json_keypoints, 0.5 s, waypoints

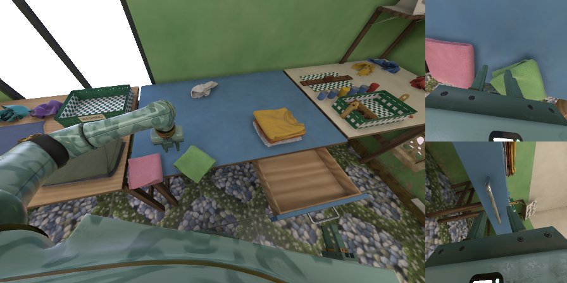R 249 -434 717, 100 5 -1, 1 0 100, 46. L 435 232 856, 2 7 -100, 35 -94 -6, 37. Base. Head 9 54. Camera 135 11 1370, 58 9 -81, 15 -99 0
{"right": {"points": [129.5, -440.8, 718.7, 248.9, -434.4, 684.1, 249.8, -434.3, 749.9]}, "left": {"points": [432.7, 223.2, 976.0, 444.5, 205.6, 854.5, 424.8, 258.7, 858.2]}, "base": [0.0, 0.0, 0.000], "head": [0.151, 0.949]}

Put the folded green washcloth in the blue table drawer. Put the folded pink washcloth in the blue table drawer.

{"right": {"points": [125.6, -433.9, 771.8, 243.4, -424.6, 732.8, 246.8, -424.5, 798.5]}, "left": {"points": [412.3, 215.8, 978.0, 429.4, 202.4, 856.6, 403.6, 252.8, 860.7]}}
